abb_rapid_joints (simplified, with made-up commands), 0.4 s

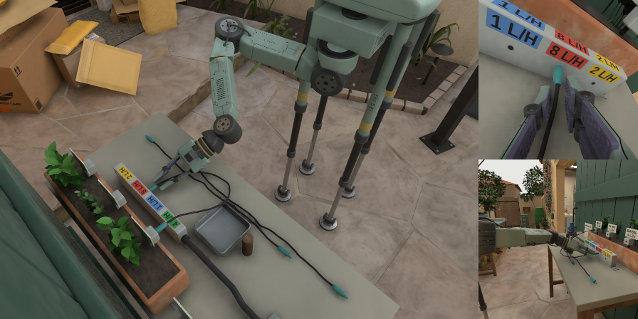R joints 79 100 -100 124 -155 64 59, 808 -213 882, 83 -36 -43, -11 -86 50, 18. Torso joints 596. Base. Camera 1126 325 1709, -49 -38 -78, -61 79 0
MoveAbsJ [79.1,99.8,-99.7,124.2,-155.1,63.9,59.4], v10, fine, tool0;
g_MoveTo 17.8;
Set_torso [595.7];
Set_base [0.0,0.0,0.0];

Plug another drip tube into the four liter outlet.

MoveAbsJ [79.9,101.4,-97.6,127.4,-152.5,65.8,59.2], v80, fine, tool0;
